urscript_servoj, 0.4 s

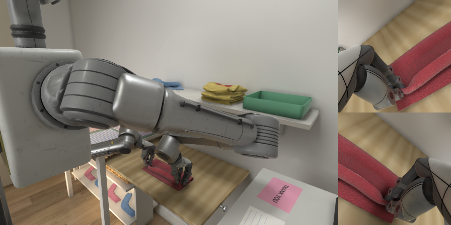R joints 62 42 -87 113 -155 74 -84, 514 -90 757, 0 0 -100, 100 3 0, 0, tips 17 39 133, 26 52 135, 5 50 134, -11 51 131. L joints 9 19 -45 117 -10 -86 52, 506 114 758, 1 0 -100, -100 -3 -1, 0, tips 17 -39 134, 26 -52 135, 8 -52 136, -12 -51 131. Torso joints 727. Base. Camera -69 -563 1299, 70 66 -29, 69 -72 2
servoj([1.0833, 0.7368, -1.5238, 1.9700, -2.7015, 1.2972, -1.4648]) # right
rq_move(255) # right
set_thumb([0.017, 0.039, 0.133]) # right
set_index([0.026, 0.052, 0.135]) # right
set_middle([0.005, 0.050, 0.134]) # right
set_ring([-0.011, 0.051, 0.131]) # right
servoj([0.1567, 0.3302, -0.7801, 2.0461, -0.1708, -1.5011, 0.9077]) # left
rq_move(255) # left
set_thumb([0.017, -0.039, 0.134]) # left
set_index([0.026, -0.052, 0.135]) # left
set_middle([0.008, -0.052, 0.136]) # left
set_ring([-0.012, -0.051, 0.131]) # left
set_torso([0.727])
set_base([0.000, 0.000, 0.0000])

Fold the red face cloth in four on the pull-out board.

servoj([1.0792, 0.7350, -1.5265, 1.9716, -2.7071, 1.2993, -1.4615]) # right
set_thumb([0.021, 0.076, 0.114]) # right
set_index([0.018, 0.030, 0.123]) # right
set_middle([0.006, 0.039, 0.128]) # right
servoj([0.1493, 0.3307, -0.7826, 2.0454, -0.1753, -1.4954, 0.9098]) # left
set_thumb([0.022, -0.077, 0.114]) # left
set_index([0.018, -0.030, 0.124]) # left
set_middle([0.005, -0.039, 0.128]) # left
set_base([0.000, 0.000, -0.0006])
